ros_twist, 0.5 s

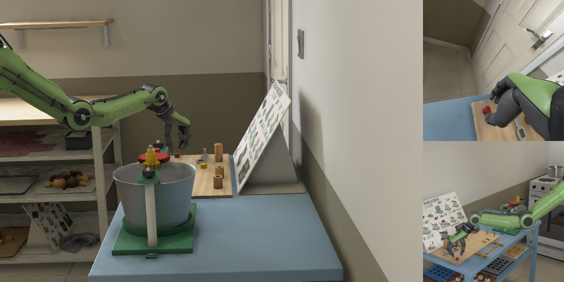R 715 -76 49, -1 0 -100, 98 18 -1, 30, tips 15 24 124, 23 69 125, 6 69 125, -10 41 66. Base. Camera -380 -1815 571, 56 79 -24, 81 -59 -3

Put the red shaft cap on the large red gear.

twist: {linear: {x: 0.000, y: 0.000, z: -0.039}, angular: {x: 0.00, y: 0.00, z: 0.00}}
gripper: {position: 0.030}
thumb: {thumb_x: 0.000, thumb_y: 0.000, thumb_z: 0.000}
index: {index_x: 0.000, index_y: 0.000, index_z: 0.000}
middle: {middle_x: 0.000, middle_y: 0.000, middle_z: 0.000}
ring: {ring_x: 0.000, ring_y: 0.000, ring_z: 0.000}
cmd_vel: {linear: {x: 0.000, y: 0.000}, angular: {z: 0.000}}
